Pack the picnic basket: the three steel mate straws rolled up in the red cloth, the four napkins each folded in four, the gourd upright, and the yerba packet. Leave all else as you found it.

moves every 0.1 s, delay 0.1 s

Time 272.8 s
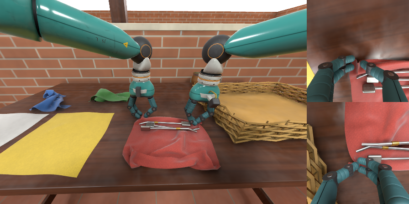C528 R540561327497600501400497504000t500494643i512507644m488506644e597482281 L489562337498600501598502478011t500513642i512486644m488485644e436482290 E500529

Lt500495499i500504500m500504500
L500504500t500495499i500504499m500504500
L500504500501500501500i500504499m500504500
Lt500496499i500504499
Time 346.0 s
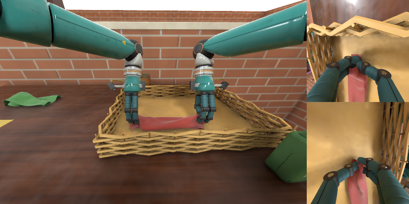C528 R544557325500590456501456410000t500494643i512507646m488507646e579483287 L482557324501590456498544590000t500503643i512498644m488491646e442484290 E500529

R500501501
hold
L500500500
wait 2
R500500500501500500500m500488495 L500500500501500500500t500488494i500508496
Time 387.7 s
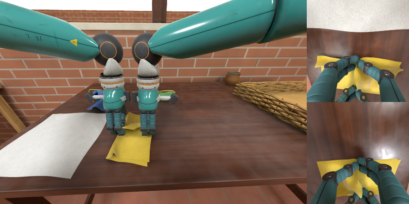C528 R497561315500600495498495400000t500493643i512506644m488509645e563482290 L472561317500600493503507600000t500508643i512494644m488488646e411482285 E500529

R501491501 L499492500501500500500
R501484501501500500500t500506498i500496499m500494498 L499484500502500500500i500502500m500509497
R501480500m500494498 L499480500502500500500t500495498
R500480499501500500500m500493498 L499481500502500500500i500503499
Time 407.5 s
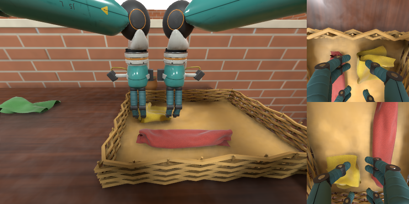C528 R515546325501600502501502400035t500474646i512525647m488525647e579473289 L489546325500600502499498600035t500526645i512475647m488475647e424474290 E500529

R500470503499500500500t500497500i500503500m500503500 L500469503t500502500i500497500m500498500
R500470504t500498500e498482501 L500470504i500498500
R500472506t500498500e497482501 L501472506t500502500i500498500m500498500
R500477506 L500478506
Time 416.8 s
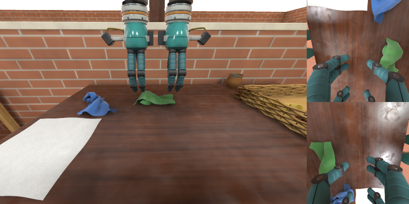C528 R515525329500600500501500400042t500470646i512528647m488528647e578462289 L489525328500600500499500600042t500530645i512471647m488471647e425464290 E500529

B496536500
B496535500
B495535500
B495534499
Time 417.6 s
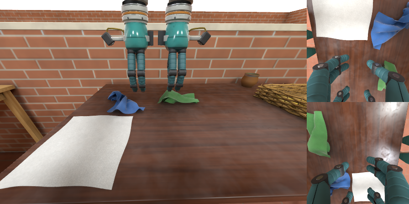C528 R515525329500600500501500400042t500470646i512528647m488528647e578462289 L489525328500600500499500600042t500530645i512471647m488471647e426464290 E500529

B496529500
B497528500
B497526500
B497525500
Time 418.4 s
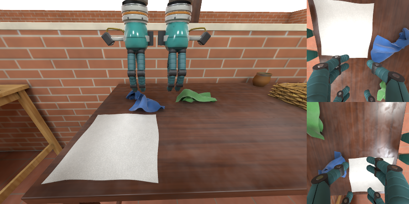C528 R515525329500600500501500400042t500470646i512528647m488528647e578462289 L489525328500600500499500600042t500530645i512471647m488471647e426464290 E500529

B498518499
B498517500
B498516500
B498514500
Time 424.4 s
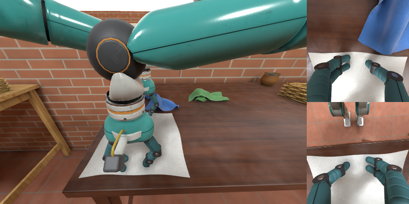C528 R489561288499600500400499500037t500473645i512526646m488526646e563486289 L490561341499600501600501499034t500526645i512475646m488475646e439484290 E500529

L500502500500500502500i500508498m500509498
R502502500500500501500t500509497i500492498m500492498 L501501501t500493499i500506499m500507499
Rt500507498i500493499m500493499 L500501501500500501500t500495500i500505500m500505500
R500502500t500506498i500494499m500494499 L500502500t500496500i500504500m500504500
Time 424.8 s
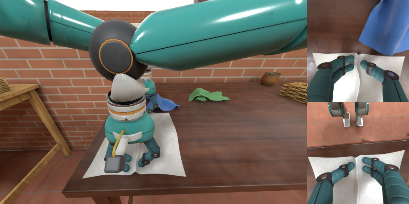C528 R489561288498600500400498500016t500485642i512517644m488517644e564487289 L489562341497600500600503499012t500514641i512485644m488484644e440483290 E500529

R500502500500500500500t500504500i500495500m500496500 L500503500500500501500t500496500i500505500m500504500
R500503500500500501500t500504500i500496500m500496500 Lt500496500i500504500m500504500
Ri500497500 L500504500t500496499i500504500m500504500
R501504500t500504500i500497500m500496500 L500505500500500501500t500496499i500504500m500504500
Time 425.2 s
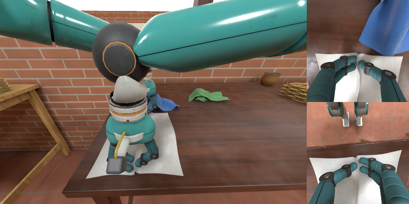C528 R489561288497600500400497500003t500491641i512510643m488511643e564487289 L489562341495600501600505499003t500509642i512490644m488489644e441484290 E500529

R501504500500500501500i500496500 Lt500496499m500505500
Rt500504499m500496499 L500505500499500501500i500504499
Rt500504499i500496499m500495499 Lt500495498i500505499m500505499
Rt500505499i500496499 L500505500500500501500t500494498
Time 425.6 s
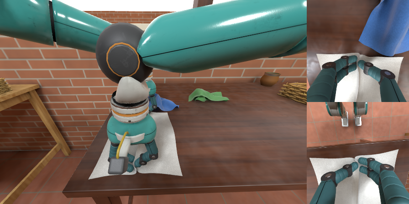C528 R489561288495600501400495500000t500492642i512509644m488509644e565487289 L489562341494600500600506499001t500508642i512491644m488490644e442484290 E500529

R501504500500500501500
R501503500i500496499 L499504500m500504499
Ri500495499m500495498 Li500505499m500504499
Rt500505498 L499504500
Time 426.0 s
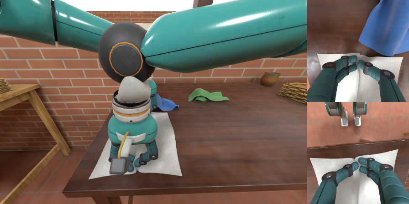C528 R489561288494600501400494500000t500494642i512508644m488509644e566487289 L489562341493600501600507499000t500508642i512491644m488492644e442483290 E500529

Rm500494498 L499503500t500494498
Li500506499
Lm500505499
Li500506498
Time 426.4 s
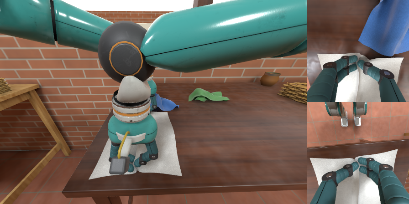C528 R489561288494600501400494500000t500493642i512508644m488509644e566487289 L489561341493600501600507499000t500508643i512491645m488492644e442483290 E500529

Lt500493497i500506498
hold
R500501500 L500502500m500505498
R500497500499500499500 L500497500
R501490500 L501490500i500506498
R502483500500500499500t500505498i500495498 L502482501
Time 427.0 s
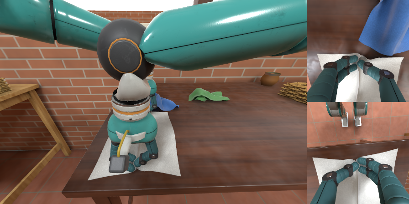C528 R489560288495600500400495500000t500494642i512507644m488507644e566487289 L489560341493600500600507499000t500508643i512492645m488492645e442483290 E500529

R504480500 L504479500499500499500m500506498
R505480499499500499500m500495499 L505480499t500492497
R506480499499500499500t500505498 L507481500499499499500
R509481500 L509481500i500506498
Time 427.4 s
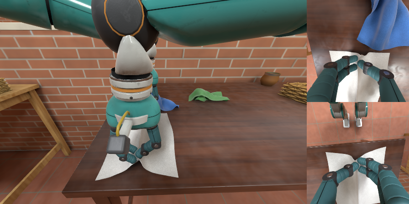C528 R491551288496600500400496500000t500494642i512507644m488507645e567482290 L491551341494600500600506499000t500508643i512492645m488492645e441478291 E500529

R511482500500500499500t500506498m500495498 L511482500500500499500i500507497
R513483499 L513483500500500498500
R514484499499500499500i500495499m500494498 L514485499
R515485499 L515485499500500499500m500507497
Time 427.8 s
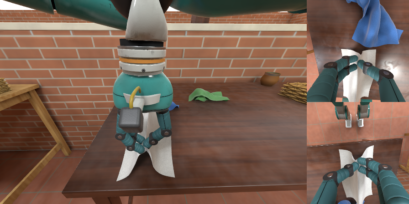C528 R496543288497600500400497500000t500495643i512507644m488507645e572477290 L496543341496600499600504500000t500507643i512492645m488492645e444474291 E500529

R516486500500500499500t500507497i500494498 L516486499
R517487500m500493498 L517487500500500499500
R517487500i500494498 L518488500
R518488500499500499500m500493497 L518488500500500499500
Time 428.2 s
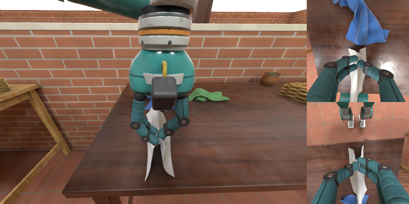C528 R504536288498600500400498500000t500494643i512506645m488507645e578473289 L504537341498600500600502500000t500507643i512492645m488492645e449471291 E500529

R519489499t500508497 L519489499
R519491500500500499500i500493497 L519491499500500499500
R518493500 L518493500
R515495500500500499500t500508496m500493497 L514495500
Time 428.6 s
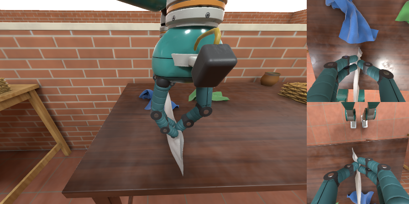C528 R512532288499600500400499500000t500495643i512506645m488507645e586469287 L512532340499600500600501500000t500507643i512492645m488492645e457468290 E500529

R509497500m500492497 L509497500
R503499500
L501500500
R500500500
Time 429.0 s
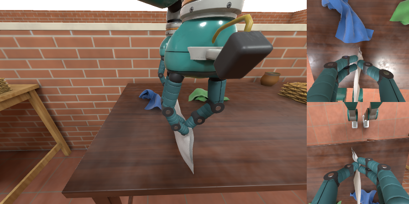C528 R515530288500600500400500500000t500495643i512506645m488506646e590468286 L516531340499600500600501500000t500507643i512492645m488492645e462468289 E500529

hold
hold
hold
hold
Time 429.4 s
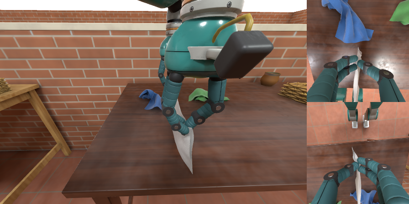C528 R515530288500600500400500500000t500495643i512506645m488506646e590468286 L516531340499600500600501500000t500507643i512492645m488492645e462468289 E500529

hold
hold
hold
hold
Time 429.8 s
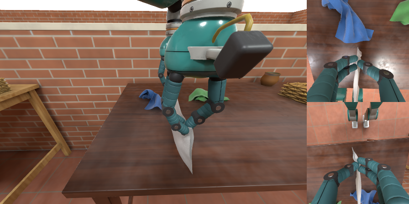C528 R515530288500600500400500500000t500495643i512506645m488506646e590468286 L516531340499600500600501500000t500507643i512492645m488492645e462468289 E500529

hold
hold
hold
hold
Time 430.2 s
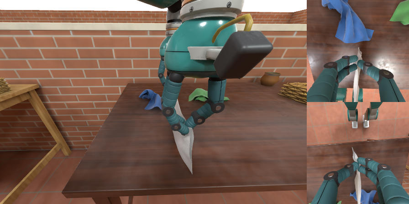C528 R515530288500600500400500500000t500495643i512506645m488506646e590468286 L516531340499600500600501500000t500507643i512492645m488492645e462468289 E500529

hold
hold
hold
hold
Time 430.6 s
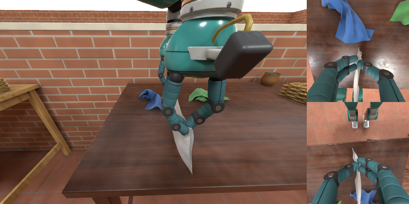C528 R515530288500600500400500500000t500495643i512506645m488506646e590468286 L516531340499600500600501500000t500507643i512492645m488492645e462468289 E500529

R497502500 L496502500500500499500
R493505500500500499500 L492505500500501498500
R487508501500500498500e484501506 L487508500500501498500
R484509501500500498500 L484509500500500497500
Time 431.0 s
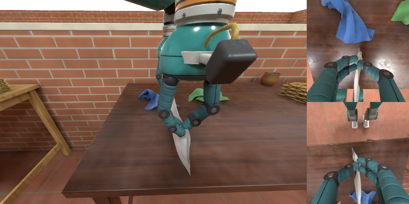C528 R513532288501600499400501500000t500495643i512506645m488506646e588468286 L513532340501600500600499499000t500507643i512492645m488492645e459468290 E500529

R483510501500500497500 L483510500500500496500
R484511500501500496500 L484510500500500496500
R484511500501500496500 L484511500500500496500
R484511500500500496500 L484511500499500495500
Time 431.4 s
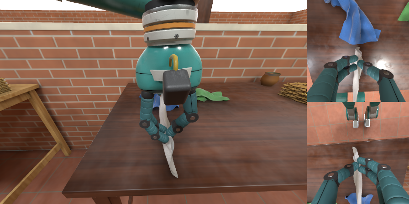C528 R506536288506600500400506500000t500495643i512506645m488506646e578470289 L506536340506600500600494499000t500507643i512492645m488492645e448471291 E500529

R485512500500500495500 L485512500499500495500
R485511500500500495500 L485512500500500495500
R485511500500500495500 L485512500500500494500
R484512500500500495500 L484512500500500494500
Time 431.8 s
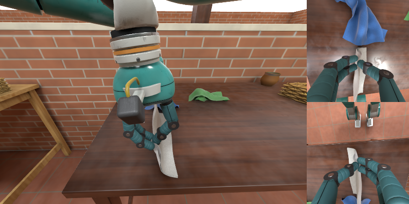C528 R500541288514599500401514500000t500495643i512506645m488506646e567473291 L499542340514599500599486499000t500507643i512492645m488492645e438475291 E500529

R484512500500500494500 L484512500500500494500
R485512500500500494500 L484512500500500494500
R484512500501500495500 L485512500500500494500
R485512500501500494500 L485512500500500494500
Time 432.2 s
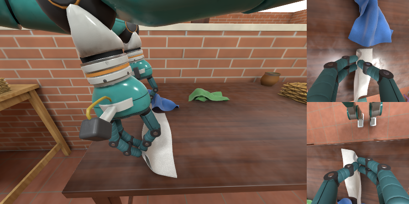C528 R493547288523597500403523500000t500495643i512506645m488506646e555475291 L493547340523597500597477499000t500507643i512492645m488492645e427480289 E500529

R485512500500500494500 L485512500500500494500
R484512500500500494500 L484512500500500494500
R485512500500500494500 L485512500500500494500
R485512500500500495500 L485512501500500494500
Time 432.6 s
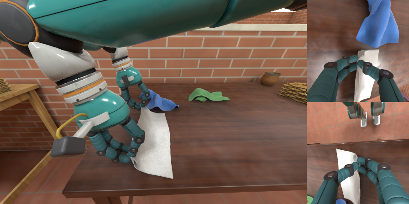C528 R486552288532595500405532501000t500495643i512506645m488506646e542478289 L486552340532595500595468500000t500507643i512493645m488492645e419484286 E500529

R485513500500500495500 L485513501500500495500t500492497
R486513500500500495500 L486512500500500495500
R488510499500500496500 L488510500500500496500
R491507499 L491507500500500497500i500507497
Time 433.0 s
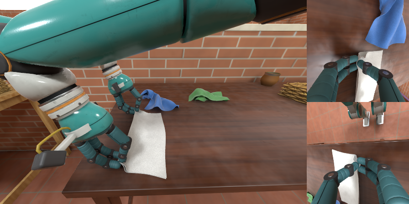C528 R480557288539592499408539501000t500495643i512506645m488506646e530482284 L480558340539592500592461499000t500507643i512492645m488492645e412489283 E500529

L496503500
R499501500501500500500
hold
R500500500500500500500
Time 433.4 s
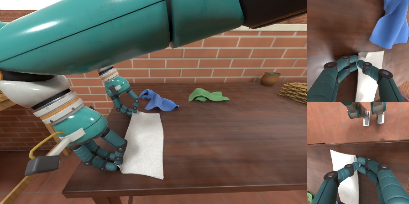C528 R478559288540591500409540501000t500495643i512506645m488506646e526483282 L478559340541591500591459499000t500507643i512492645m488492645e410491282 E500529

hold
R499500500499500501500t500505498i500495498m500495498 L499500500500500502500t500495498i500505499m500505499
R499500500500500503500t500497501i500502501m500502500 L499500500500500504500t500503500i500498500m500498500
R498500500500500506500t500490502i500508501m500508501 L498500500500500506500t500509502i500493501m500493501
R497499501500500507500t500491502i500507501m500506501 L497500500500500507500
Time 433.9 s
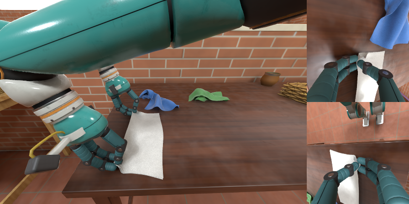C528 R478559288539592500408539501000t500494644i512506646m488507646e527483283 L478559340539592500592461499000t500507644i512492646m488492646e411490282 E500529

R496499501500500508500t500488502i500511501m500511501 L496499500500500508500t500511502i500490501m500490501
R494499500500499508500t500496500i500504500m500504500e510496505 L495499500500500508500t500505501i500495501m500495501
R493498500500500508500t500492500i500508500m500508500 L493499500500500508500t500507500i500493500m500493500
R493497501500500508500t500497500i500503500m500503500 L493497501500500508500t500503500i500496500m500497500
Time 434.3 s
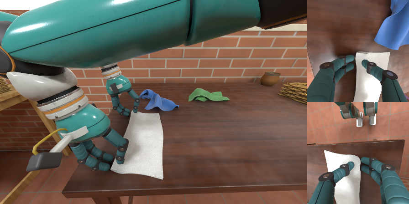C528 R476559288528596500404528500017t500482646i512516647m488516647e532483285 L476559340528596500596472499019t500518646i512483647m488483647e413487284 E500529

R493497501500500506500t500495500i500506500m500506500 L493498501500500507500t500505500i500495500m500495500
R495498500499500504500t500497500 L495498500500500505500t500503500m500497500
R497499500
R499500500500500501500
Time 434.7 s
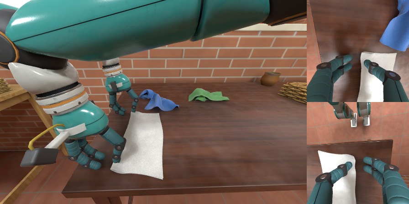C528 R473557288519598499402519500028t500477646i512522647m488522647e535482286 L473558341518598500598482499029t500523646i512478647m488478647e415484285 E500529

hold
hold
R503494500500498503500t500499500i500501500 L500494500499498503500t500501500i500499500m500499500
R506487500500495506500t500498500i500502500m500502500 L500487499499495506500t500502500i500498500m500498500
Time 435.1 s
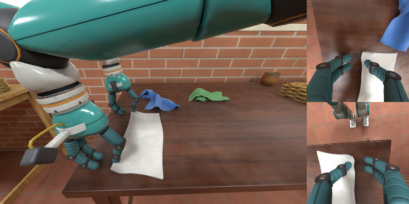C528 R472557288518598499402518500030t500476646i512523647m488523647e535482286 L473558341517598500598483499030t500524646i512477647m488477647e415484285 E500529

R510482501500493509500t500498500 L501481498500492509500
R512480501499491511500t500498500i500502500m500502500 L501480496499490511500t500502500i500498500m500498500
R515485501499488509500 L501484496499488509500
R516491502499486505500 L501491495499486505500
